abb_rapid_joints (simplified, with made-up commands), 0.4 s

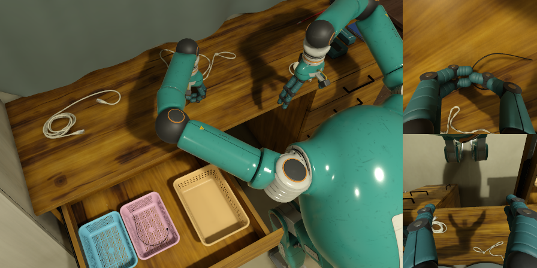R joints 145 40 -57 118 -59 102 -153, 304 16 286, 0 0 -100, 0 100 0, 126, tips 0 -75 146, 12 74 147, -12 74 147. L joints -44 139 85 87 -74 86 96, 560 284 147, -1 1 -100, 54 84 0, 0, tips 0 7 130, 12 -4 131, -12 -4 131. Torso joints 232. Camera -226 614 1159, 52 -24 -82, -46 -89 -4
T_ROB_R: MoveAbsJ [145.1,39.9,-56.9,117.7,-58.6,101.7,-153.0], v10, fine, tool0;
T_ROB_R: g_MoveTo 126.1;
T_ROB_R: Set_thumb [0.0,-74.9,145.6];
T_ROB_R: Set_index [11.5,73.6,146.7];
T_ROB_R: Set_middle [-11.5,73.6,146.7];
T_ROB_L: MoveAbsJ [-43.9,139.1,85.2,86.7,-73.8,86.3,96.3], v10, fine, tool0;
T_ROB_L: g_MoveTo 0.0;
T_ROB_L: Set_thumb [0.0,7.1,130.2];
T_ROB_L: Set_index [11.5,-3.8,131.3];
T_ROB_L: Set_middle [-11.5,-4.1,131.3];
Set_torso [231.6];

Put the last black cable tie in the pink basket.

T_ROB_L: MoveAbsJ [-41.4,138.5,85.3,86.2,-72.6,89.0,95.8], v60, fine, tool0;
T_ROB_L: Set_thumb [0.0,3.3,127.5];
T_ROB_L: Set_index [11.5,-0.8,129.5];
T_ROB_L: Set_middle [-11.5,-0.8,129.5];
